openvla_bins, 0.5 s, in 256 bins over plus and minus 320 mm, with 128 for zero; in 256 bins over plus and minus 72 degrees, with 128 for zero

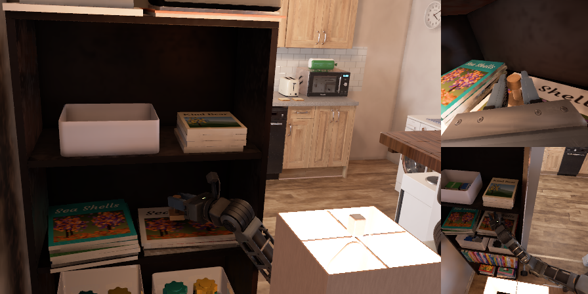R -127 154 1295, -77 -11 63, 64 -22 74, 28. Camera 659, 5 -95 -30

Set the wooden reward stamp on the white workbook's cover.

140 130 134 128 130 128 1
